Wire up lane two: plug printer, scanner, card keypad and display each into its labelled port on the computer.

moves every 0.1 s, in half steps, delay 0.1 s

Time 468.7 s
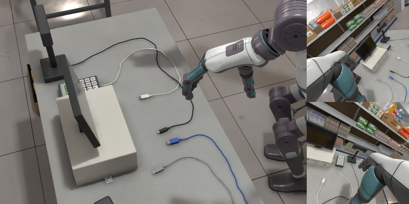C549 R513694538500600499400500509119t521486652i530630654m506630655e565666646 L541678414500600501600500491119t521514652i530370654m506370654e643702386

hold
Li499500500m500502500
Li497500500m500524498
Li494500500m500554482
Li493500499m502567454
Lm503549448
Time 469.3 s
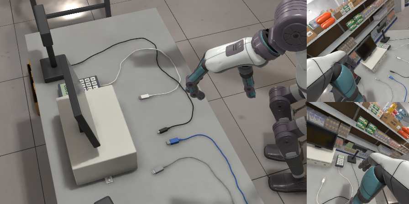C549 R513694538500600499400500509119t521486652i530630654m506630655e565666646 L541678414500600501600500491102t521514652i525371653m505411645e643702386

Lm502521463
Lm501505485
Lm500502492
Lm500501494
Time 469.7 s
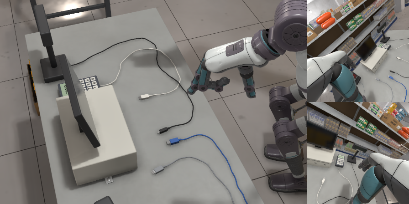C549 R513694538500600499400500509119t521486652i530630654m506630655e565666646 L541678414500600501600500491083t521514652i522374654m508445599e643702386

hold
hold
Le504492500
hold
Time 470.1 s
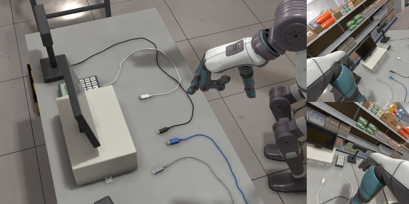C549 R513694538500600499400500509119t521486652i530630654m506630655e565666646 L540678414500600501600500491083t521514652i522375654m508446593e643702386

Le512490500
Le516486500
hold
Le516486500
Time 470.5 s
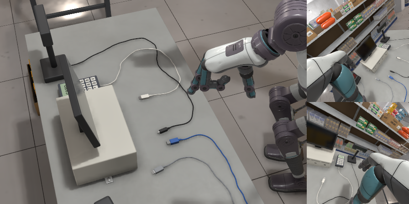C549 R513694538500600499400500509119t521486652i530630654m506630655e565667646 L540678414500600501600500491083t521514652i522375654m508446593e646700386

Le521482500
Le522476501
Le524474502
Le529474503
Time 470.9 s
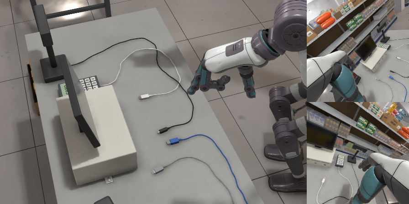C549 R513694538500600499400500509119t521486652i530630654m506630655e565666646 L541678414501600500600499491083t521514652i522375654m508446593e649696386

hold
hold
hold
hold
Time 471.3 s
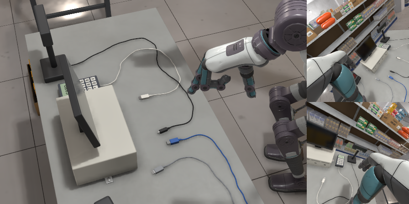C549 R513694538500600499400500509119t521486652i530630654m506630655e565666646 L541678414500600501600500491083t521514652i522375654m508446593e653692387

Le512484503
Le527466506
Le536454509
Le535454511
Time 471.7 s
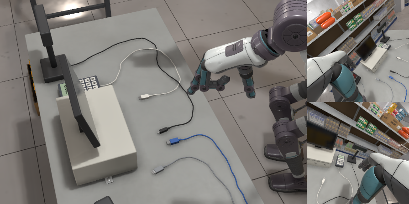C549 R513694538500600499400500509119t521486652i530630654m506630655e565666646 L540678414501600500600499491083t521514652i522375654m508446593e655689387

Le534454513
hold
hold
hold
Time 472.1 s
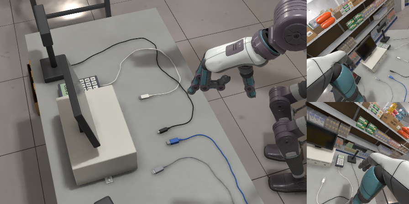C549 R513694538500600499400500509119t521486652i530630654m506630655e565666646 L541678414501600500600499491083t521514652i522375654m508446593e662680390

hold
hold
L501504503i499501500
L496522511498508503500t500497501i499504500
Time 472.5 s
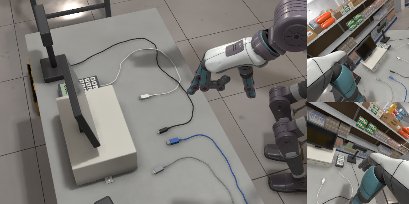C549 R513694538500600499400500509119t521486652i530630654m506630655e565666646 L540678414500600501600500491083t521514652i522375654m508446593e662681389

L491546520494516506500t500493501i500507500e495544488
L483572529491524508500t500490501i500507499e496556486
L479584536490530510500t500489501i500507499e506546490
L478592543489534512500t500490500i500507499
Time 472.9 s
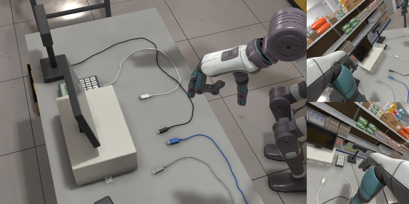C549 R513694538500600499400500509119t521486652i530630654m506630655e565667646 L538689419495600496598504479069t522505653i522385655m508446593e661688387

L479594544489534512500t500490500i500508500
L481596545489532512500t500489500i500510496
L480596542489532512500t500490499i501511491
L479596541490534513500t500490493i502510485
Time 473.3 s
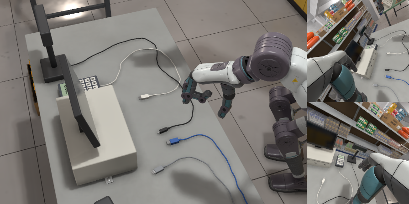C549 R513694538500600499400500509119t521486652i530630654m506630655e565666646 L533708428486598490590508457050t522492653i522397653m508446593e665693387

L478596543490534513500t502489486i503509484
L479596544490534513500t502490483i502509490
L480596542489534512500t502494487i502509496
L480596542489534512500t500494492i501509499
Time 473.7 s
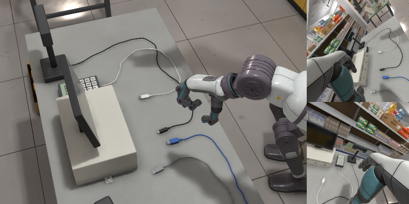C549 R513694538500600499400500509119t521486652i530630654m506630655e565666646 L529727436474596487576511436030t524478638i525410636m508446593e665694386

L479596541489534512500t500492497i501505500
L479598541489534512500t500490499i500503500
L479598541490534513500t500499500i500503499m500500499
L479596541490534513500t500501500i500501500m500499500
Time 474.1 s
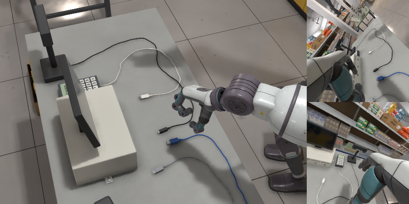C549 R513694538500600499400500509119t521486652i530630654m506630655e565666646 L524747444463592486557510419017t524469633i526417635m508446593e661698386

L480594539489532512500t500499500
L483588534489530512500t500496500
L486582529491526511500t500498500i500501500
L491574520494516506500t501495498i501506498m500500497
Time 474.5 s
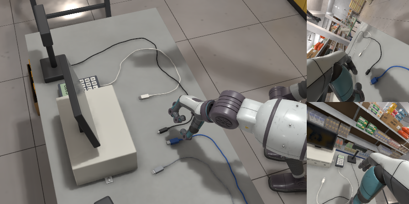C549 R513694538500600500400500509119t521486652i530630654m506630655e565666646 L519765452453587489537508407016t524468634i526418635m508445593e654704385

L496568511t500498500i500499500m500501500
L498554503500502500500t500499500i500498500
L500544500m500500502
L500524500
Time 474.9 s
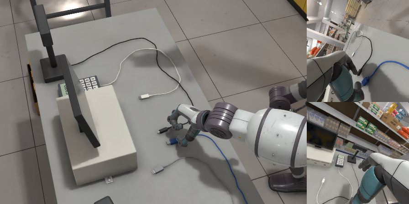C549 R513694538500600499400500509119t521486652i530630654m506630655e565666646 L518778454451586490532507405013t524466633i526418635m508446593e649708385

hold
hold
hold
L502512501
L504524500500502500500
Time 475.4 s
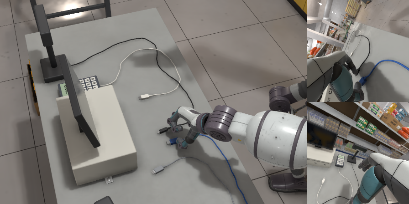C549 R513694538500600499400500509119t521486652i530630654m506630655e565666646 L518780454451586490532507405014t524466633i526417635m508446593e649708385

L504530500
L500524500
L500520500
L500516500
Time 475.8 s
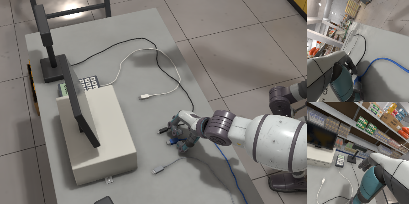C549 R513694538500600499400500509119t521486652i530630654m506630655e565666646 L519786454451586490531507405014t524466633i526417635m508446593e648709385

L500510500
hold
Lt501499501i500501500
Lt501496501i500505500
hold
